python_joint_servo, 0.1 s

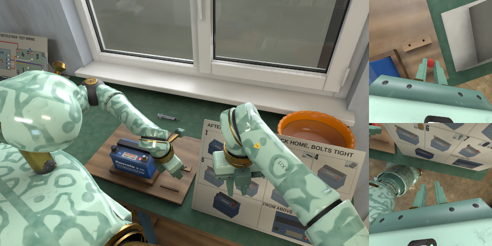R joints 129 64 -91 129 -112 123 -16, 402 -263 228, 0 -1 -100, 63 -77 1, 21. L joints 105 13 -99 114 -139 96 58, 452 -19 66, 26 -9 -96, -30 -96 1, 17. Torso joints 198. Base. Camera 56 -415 772, 57 49 -66, 60 -80 -8
right.servo_j([2.254, 1.117, -1.596, 2.247, -1.955, 2.150, -0.277])
right.gripper.move(0.021)
left.servo_j([1.826, 0.230, -1.727, 1.990, -2.431, 1.675, 1.004])
left.gripper.move(0.017)
torso.move(0.198)
base.move(0.000, 0.000, 0.000)

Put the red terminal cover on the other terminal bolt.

left.servo_j([1.918, 0.246, -1.654, 2.076, -2.395, 1.866, 1.210])
left.gripper.move(0.000)
